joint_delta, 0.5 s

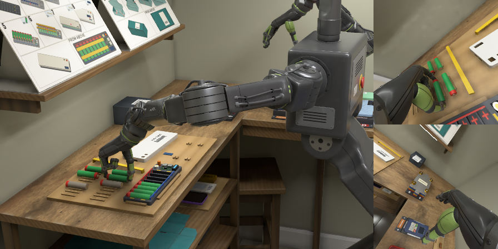R joints -39 76 91 136 98 -103 33, 267 -380 267, 0 0 -100, 100 0 0, 96, tips 15 -12 123, 21 106 124, 4 106 125, -13 107 122, -28 104 102. L joints 105 67 -123 103 58 -44 58, 521 361 31, 0 0 -100, -100 -9 0, 40, tips 15 -9 124, 15 -84 125, 7 -43 70, -10 -40 62, -21 -39 56. Torso joints 345. Base. Camera -307 1585 721, 41 -84 -35, -90 -43 -3

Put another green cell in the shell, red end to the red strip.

L551619521667514378482486t501486499i501513499m500500494r500500496l500500497
